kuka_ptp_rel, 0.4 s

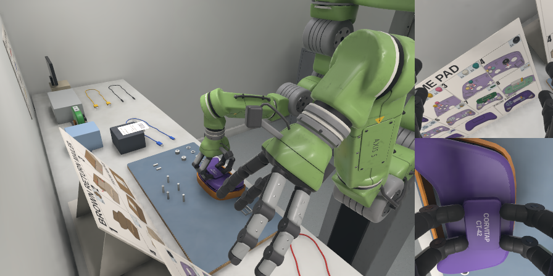R joints -15 -23 87 41 48 -132 45, 474 -90 62, 0 0 -100, 95 32 0, 32, tips 18 -25 130, 18 23 130, -18 23 130, -18 -25 130. L joints 23 7 59 92 118 160 168, 554 361 341, 64 12 -76, -16 -94 -29, 126, tips 18 74 147, 18 -74 147, -18 -74 147, -18 74 147. Torso joints 702. Base. Camera 654 596 622, -19 -84 -51, -98 22 0

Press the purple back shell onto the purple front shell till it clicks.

R: PTP_REL {A1 0.02, A2 -0.30, A3 1.07, A4 -0.28, A5 0.59, A6 -0.87, A7 0.56}
R: GRIP(17.3)
